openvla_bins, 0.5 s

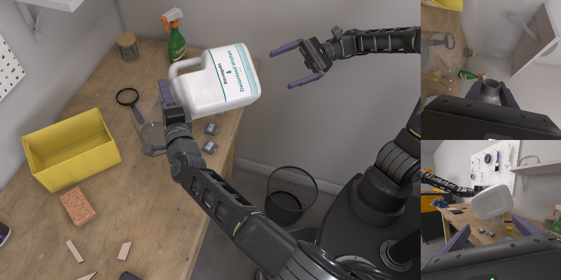R 227 -222 1002, -91 38 -18, -41 -87 27, 110. L -129 -135 879, -30 -78 55, 8 -60 -80, 42. Camera 898, 0 -57 -82

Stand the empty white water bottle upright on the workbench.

128 128 128 128 128 128 255 141 134 89 102 83 175 74
